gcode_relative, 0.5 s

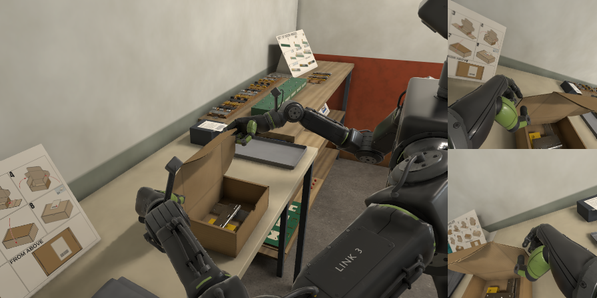R 552 -146 179, 21 86 -47, 97 -23 0, 9, tips 17 30 106, 18 64 108, 6 44 74, -10 40 66, -21 39 60. L 553 177 177, 10 -87 -47, -99 -12 1, 9, tips 17 -30 106, 18 -64 108, 6 -43 75, -10 -40 66, -22 -39 60. Base. Camera 113 716 638, 42 -79 -44, -88 -47 -2

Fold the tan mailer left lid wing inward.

T1 G91 G1 X0.9 Y7.1 Z-4.1 A0.0 B0.1 C-0.7 S0.3
T1 M100 (thumb) 1.5 7.2 -2.4
T1 M100 (index) 1.9 -6.9 -2.2
T1 M100 (middle) 0.1 -0.2 -4.4
T1 M100 (ring) -0.2 0.0 -3.5
T1 M100 (little) -0.2 -0.1 -3.6
T2 G91 G1 X1.2 Y-6.4 Z-3.8 A0.0 B0.0 C0.0 S6.0
T2 M100 (thumb) 0.0 -1.2 0.6
T2 M100 (index) 0.6 0.0 0.9
T2 M100 (middle) 0.1 0.1 0.0
T2 M100 (little) 0.8 0.0 0.0
